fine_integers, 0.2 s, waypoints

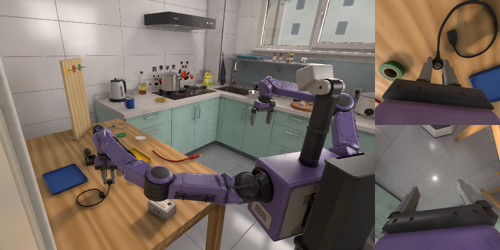R 477 -112 226, 0 0 -100, 0 100 0, 94. L 419 706 35, 2 0 -100, 20 98 1, 27. Base. Camera -416 619 626, 88 -29 -37, -30 -95 3
47680,-11221,22559,-16,-31414,21,9400,41868,70551,3505,3066,31106,78,2698,0,0,0

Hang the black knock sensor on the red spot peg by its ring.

47606,-11391,22525,-13,-31425,7,9400,43194,69711,13187,1652,28951,1189,25,0,-1,3
